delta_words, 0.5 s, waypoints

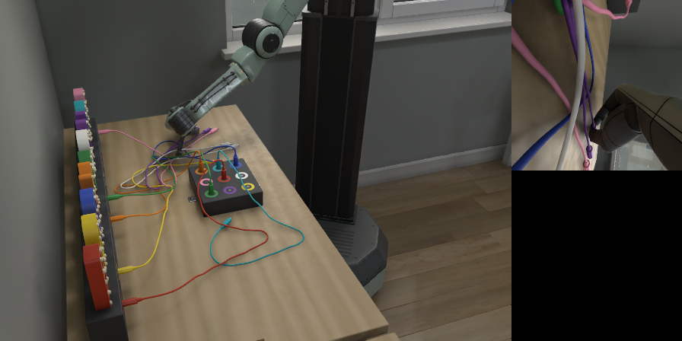R -223 826 1569, 45 59 67, -80 -6 59, 0, tips 19 45 147, 21 72 149, 9 53 78, -14 50 68. Base. Camera 840, 0 53 85, 100 1 0

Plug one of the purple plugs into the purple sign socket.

R right 1 up 11 tipaway 0t501503499i501494499m500501499r500501499 B500500500
